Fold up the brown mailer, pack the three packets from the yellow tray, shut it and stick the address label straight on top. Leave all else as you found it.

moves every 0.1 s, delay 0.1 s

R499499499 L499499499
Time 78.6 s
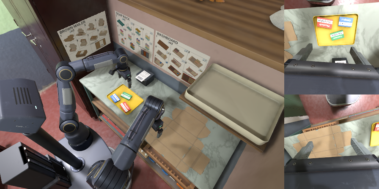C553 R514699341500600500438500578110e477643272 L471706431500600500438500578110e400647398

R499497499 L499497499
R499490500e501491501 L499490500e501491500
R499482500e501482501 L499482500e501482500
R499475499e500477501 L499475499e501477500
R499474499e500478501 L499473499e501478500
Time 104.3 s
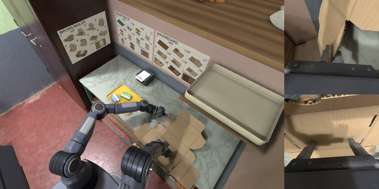C553 R541761334531590529431500573100e498642283 L558748382592522467490593535013e433713377

hold
L496491495504506496500
L492483491507511493500
L490481490509513492500
L490481490510513492500
L491483490511513492500
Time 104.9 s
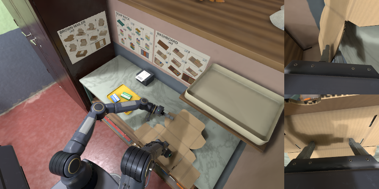C553 R541761334531590529431500573100e497642283 L555742379588518455505589545013e432713377

L493484490511513492500
L494486490511513492500
L494486489512513493500
L494488489512512493500
L494489488513512493500
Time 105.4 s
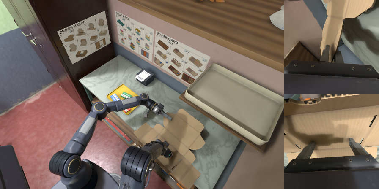C553 R541761334531590529431500573100e497642283 L551735375579517441526577557013e435711376

L494490488513512494500
L494489487513512494500
L494491487514510495500
L495492486515510496500
L494493485515510496500
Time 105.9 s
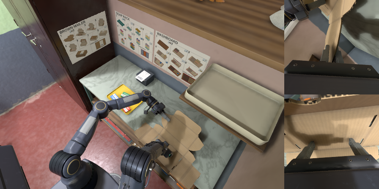C553 R541761334531590529431500573100e497642283 L547730368567526430549555567013e439704375

L494493485515509496500
L494493486516509497500
L495493485516509497500
L494494484517508497500
L493496483517506497500
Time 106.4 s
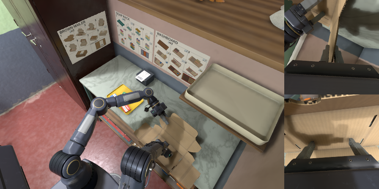C553 R541761334531590529432500573100e497642283 L544727361557543430564531570013e437694375

L493497483517505498500
L494497482517505498500
L494496482517505498500e492479498
L494496484517505498500
L496497490511503498500
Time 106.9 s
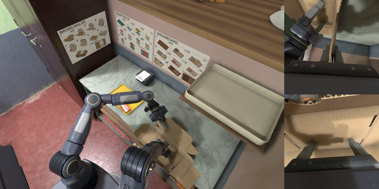C553 R541761334531590529432500573100e497642283 L541725353553559440571508570013e433684375

hold
L499500499
L499500499499500501487
hold
L500500499
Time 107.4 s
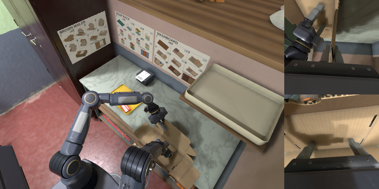C553 R541761334531590529432500573100e497642283 L540725351553564444572500569013e432681374

hold
hold
hold
hold
L499502498
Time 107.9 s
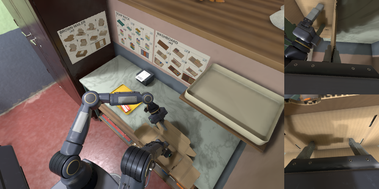C553 R541761334531590529431500573100e497642283 L540725351553564445572500569003e432680374

L499503498
L499505498
L500507498
hold
hold
L499507498
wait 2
R501503500
R503499501500499500500
R507498506 L498507497
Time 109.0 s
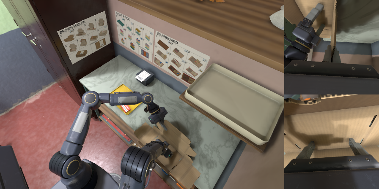C553 R541761335531591529431500572100e498642283 L540725351553564445572500569003e432680374

R510497510 L498506497
R512497511 L498503497
R513498511 L498500498
R509499510500499500500 L499499500499499501500
R505499507500497500500 L501499502500497501500
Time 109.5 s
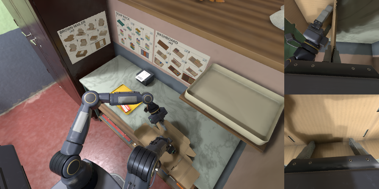C553 R547761340530591529430500572100e503644283 L540725351554564445572500570003e431680374

R504499506500496499500 L500499502500497501500
R504499505500497499500 L500501502500497501500
R502499504 L500504501
R501498502500500499500 L500507499
R500491499500501498500 L499507498
